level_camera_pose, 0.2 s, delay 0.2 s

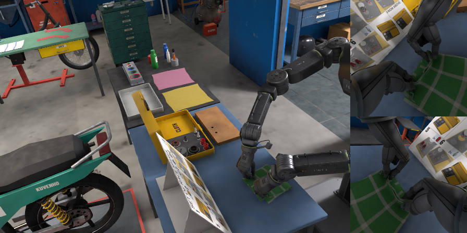R 219 962 873, 28 96 0, -69 21 -69, 0, tips 14 29 105, 21 41 105, 6 41 106, -8 35 48, -18 35 43. L 251 966 789, 22 96 18, 98 -22 -5, 0, tips 14 -36 105, 21 -47 107, 5 -44 107, -8 -35 48, -18 -34 44. Base. Camera 993, -7 57 82, 99 12 0
R555740468528596500431521431000t500500500i500500500m500500500r500500500l500500500 L563741447522596518598478495000t500500500i500500500m500500500r500500500l500500500 B500500500

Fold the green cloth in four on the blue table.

R555741469528596501431521431019t499495499i498513500m500513499r500498507l500499504 L563741447522596518598479495020t499513498i500492498m501489498r500501507l501502506
